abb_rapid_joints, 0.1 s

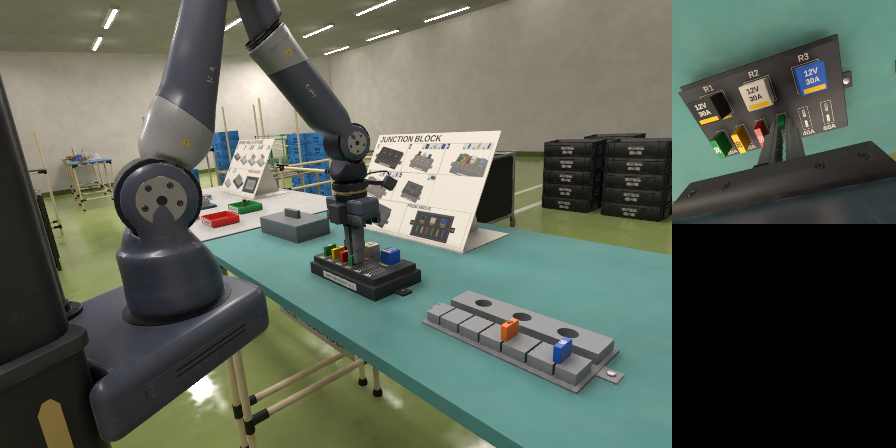R joints 30 30 113 0 37 -6, 352 -169 908, 0 0 -100, -40 -92 0, 7. Torso joints 534. Base. Camera -303 -529 1173, 83 50 -25, 50 -86 -9
MoveAbsJ [30.1,30.4,112.8,0.0,36.5,-6.5], vmax, fine, tool0;
g_MoveTo 7.4;
Set_torso [534.2];
Set_base [0.0,0.0,0.0];

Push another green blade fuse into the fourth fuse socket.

MoveAbsJ [30.0,30.7,112.5,-0.4,37.1,-6.1], vmax, fine, tool0;
g_MoveTo 17.4;
Set_base [0.0,0.1,0.0];
